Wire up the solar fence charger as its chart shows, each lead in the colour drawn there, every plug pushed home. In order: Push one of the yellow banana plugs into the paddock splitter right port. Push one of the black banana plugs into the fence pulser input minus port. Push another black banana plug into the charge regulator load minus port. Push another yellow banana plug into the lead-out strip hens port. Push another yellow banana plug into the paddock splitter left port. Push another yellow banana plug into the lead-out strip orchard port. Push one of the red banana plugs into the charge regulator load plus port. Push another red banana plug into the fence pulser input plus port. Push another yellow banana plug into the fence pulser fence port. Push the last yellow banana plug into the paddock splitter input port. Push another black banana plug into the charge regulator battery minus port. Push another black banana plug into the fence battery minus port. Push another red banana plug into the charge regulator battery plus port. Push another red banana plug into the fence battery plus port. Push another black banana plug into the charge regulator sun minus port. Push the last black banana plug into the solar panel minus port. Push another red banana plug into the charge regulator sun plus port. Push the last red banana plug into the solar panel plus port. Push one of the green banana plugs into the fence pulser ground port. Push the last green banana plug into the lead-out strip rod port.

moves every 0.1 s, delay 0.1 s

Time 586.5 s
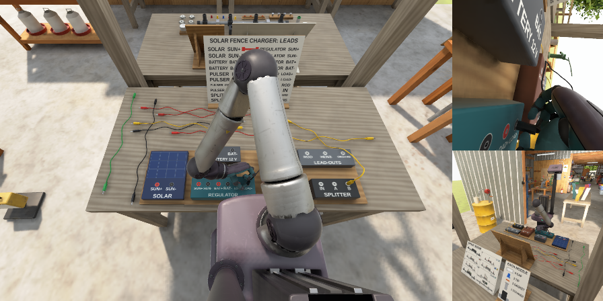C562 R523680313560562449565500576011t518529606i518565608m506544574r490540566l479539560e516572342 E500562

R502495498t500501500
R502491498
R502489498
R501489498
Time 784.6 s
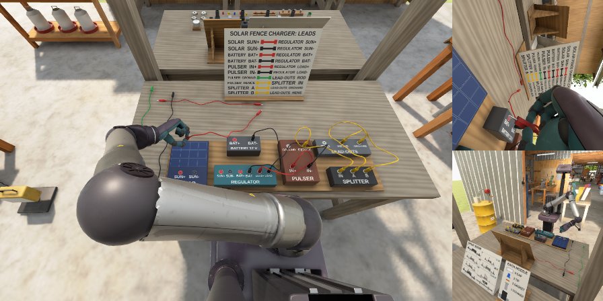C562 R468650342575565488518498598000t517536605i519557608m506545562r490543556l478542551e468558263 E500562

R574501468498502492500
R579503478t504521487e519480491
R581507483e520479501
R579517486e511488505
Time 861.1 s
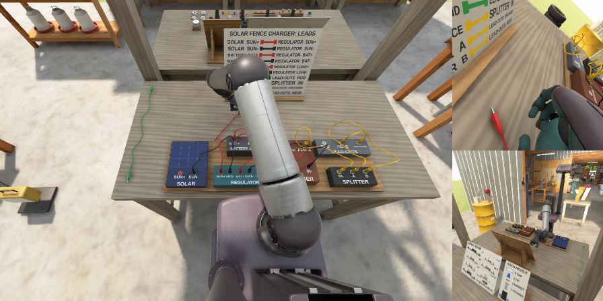C562 R518684407500600500599500490015t517526606i517568608m507544575r490540566l478539560e512576343 E500562

hold
hold
R501502503
R502507508500501500500
R503516516500504500500e508529514
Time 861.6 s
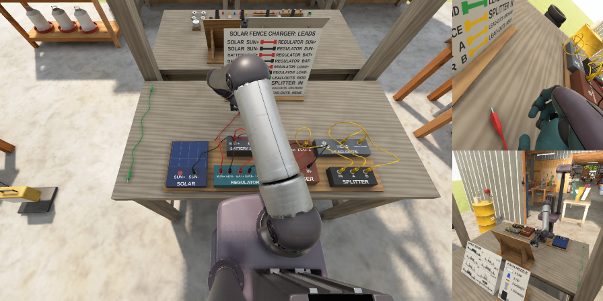C562 R518684408500600500599500490015t517526606i517568608m507544575r490540566l478539560e512577343 E500562

R504524520500506500500
R504530518500506501500
R503532512500504501500
R501526505
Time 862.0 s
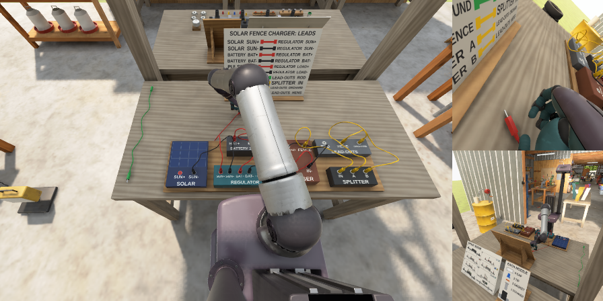C562 R519692414500600500599500484015t517526606i517568608m507544575r490540566l478539560e514590348 E500562

R500518501
hold
R501503499
hold
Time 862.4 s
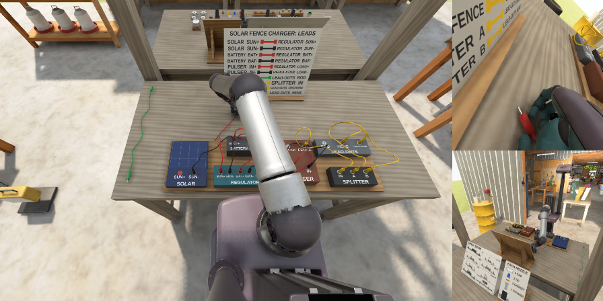C562 R519698415500600500598500483015t517526606i517568607m507544575r490540566l478539560e514594349 E500562

hold
Rt500505500i500496501
hold
Ri500496501
Ri501496501
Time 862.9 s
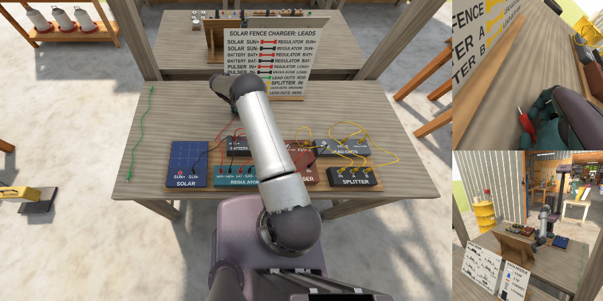C562 R519698415500600500598500483010t517530606i518565607m507544575r490540566l478539560e514594350 E500562

R500501499t501501500i501496501
Rt500502500i500495501
Rt500503500i500495500
Rt500503498i500496498m500500499
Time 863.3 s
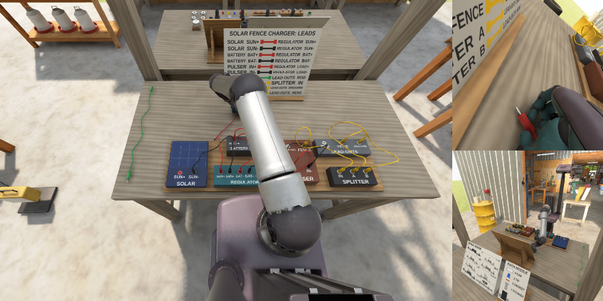C562 R519698416500600500598500483006t517531607i518560608m507544575r490540566l478539560e514594350 E500562

Rt502513493i503489493m500500497r500500497l501501498
Rt503521487i504482487
R501497499t503522487i503481487m500500497r500500497l501500497
R501491499t504522487i503480488m500500497r500500497l501500498
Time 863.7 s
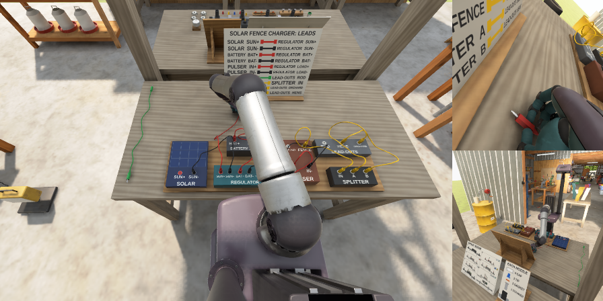C562 R519698415500600500599500483000t517535604i520557605m507544572r490540564l479540558e514594349 E500562

R501482499m500500497l501500498
R501472499t504522487i504479486m500500497r500500497l500500498
R501469499t504522486m500500497l500500498
R501472499i505479484m500500497r500501497l500500498
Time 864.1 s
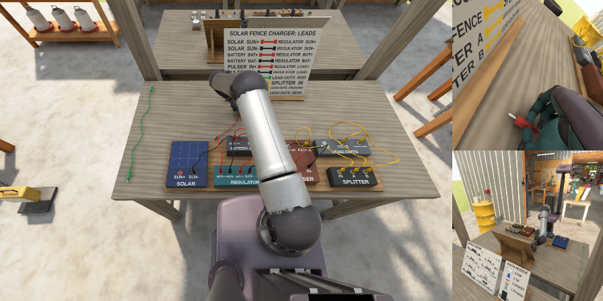C562 R519692415500600500599500483000t517536606i519557607m507544568r490540560l479540555e515588348 E500562

R501480499
Rm500500497r500501498l500501498
hold
R501498499
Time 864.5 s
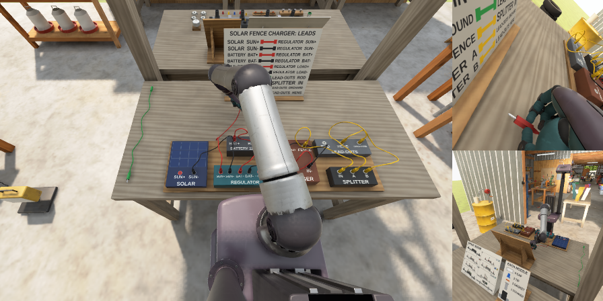C562 R519686415500600500599500483000t517536606i519557607m507544564r490541558l478540552e515585347 E500562

Rm500501499r500501499l500501499
hold
R501498498
R499491495499499500500r500501499e495494497
R495481490498496500500
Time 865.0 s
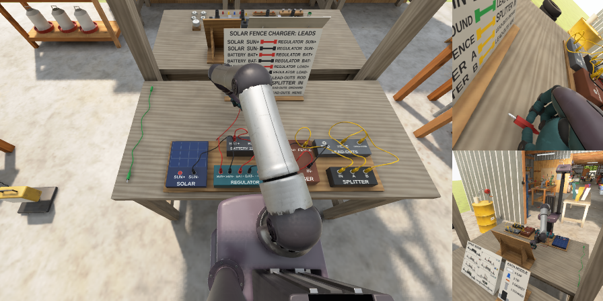C562 R519685415500600499599500483000t517536606i518557607m507545563r490542556l478541551e515584347 E500562

R488464482496492500500
R483449474494488501500
R478438467491484501500
R475435462488481500500
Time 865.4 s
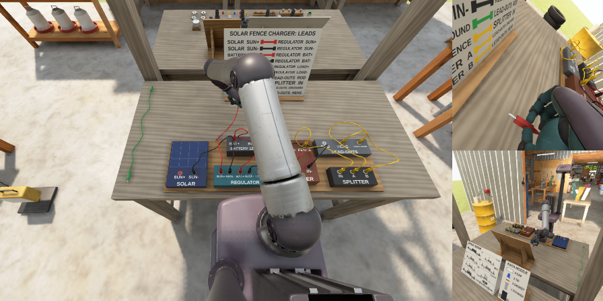C562 R513671407499600493600500495000t517536606i518557607m507545563r490543556l478541551e515570341 E500562

R471437457486476499500e497453467
R467442453483472497500e494458466
R463449448481468495500e491464466
R459458444480465493500
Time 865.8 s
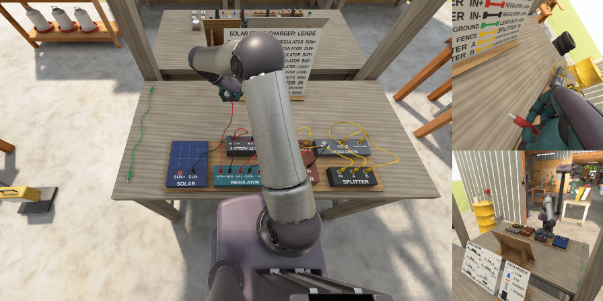C562 R502650392507597476597500526000t517536606i518557607m507545563r490543556l478541551e513555329 E500562

R457470441480463491500
R455480439481462489500
R453491436482462487500
R452500433483462485500
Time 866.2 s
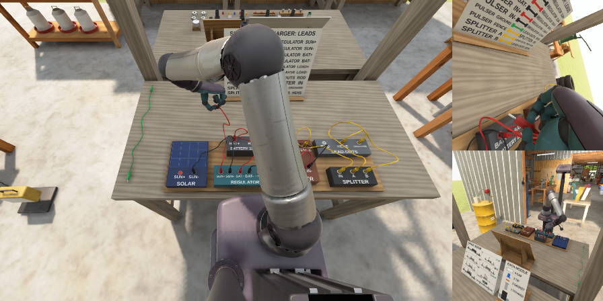C562 R488642372532588463576500565000t517536606i518557607m507545563r490543556l478541551e508548320 E500562

R452508431486464484500e464503480
R452515431488466484500
R454524432491470485500
R456534435493474487500
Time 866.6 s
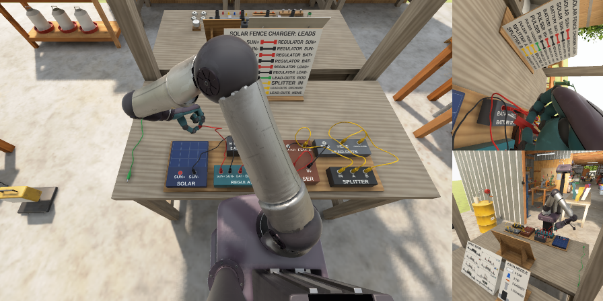C562 R472646349561573470543501590000t517536606i519557607m507545563r490543556l478541551e495550314 E500562

R460543439495478488500
R463549444497482490500
R471551455498486493500
R480549467499490495500e462538490
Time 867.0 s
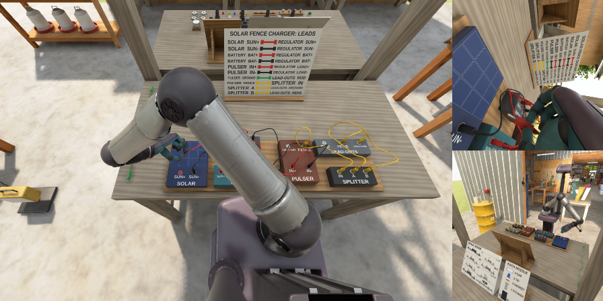C562 R459661331576563483521501598000t517536606i519557607m507545563r490543556l478541551e479563310 E500562

R490539481499495498500e474530494
R497529491
R500516497
R501507499
